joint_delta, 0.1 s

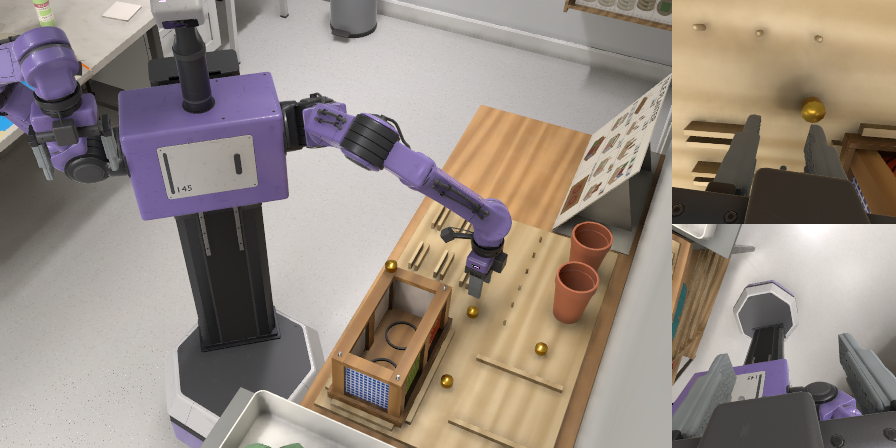R joints 170 28 50 76 41 -159 107, 374 -201 600, 0 0 -100, 0 -100 0, 94. L joints 122 7 -51 104 73 -54 -26, 364 555 85, 0 0 -100, 72 -69 0, 41. Torso joints 761. Base. Camera 1416 24 1454, -69 13 -72, 20 98 -1

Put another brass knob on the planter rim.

R501497499498503499500500 L477494521485512509512500 B500500500
